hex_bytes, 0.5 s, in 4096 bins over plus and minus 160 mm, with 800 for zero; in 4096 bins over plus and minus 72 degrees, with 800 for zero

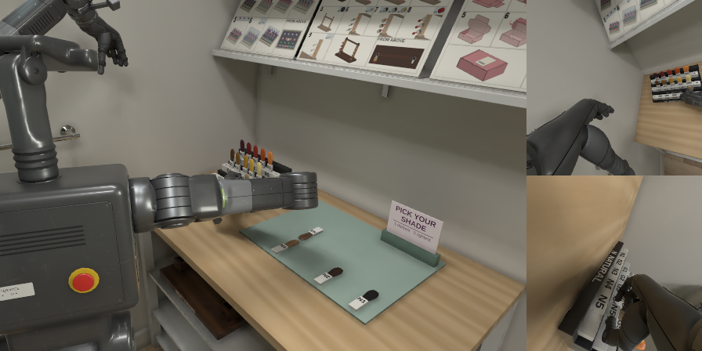R -44 583 1235, 72 34 60, -65 0 76, 16, tips 18 25 107, 17 68 108, 7 44 67, -10 41 59, -22 40 54. L -422 142 1095, 1 100 8, -20 8 -98, 96, tips 15 12 123, 21 -106 124, 4 -106 125, -13 -107 122, -28 -104 102. Base. Camera 650, 1 39 92, 100 -3 0

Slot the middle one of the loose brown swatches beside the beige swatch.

8008027F1800800800D4C8008008008008008008007FB8298017F283880A7E5820800800800800800800000800800800800800800800800800800800800800800800800800800
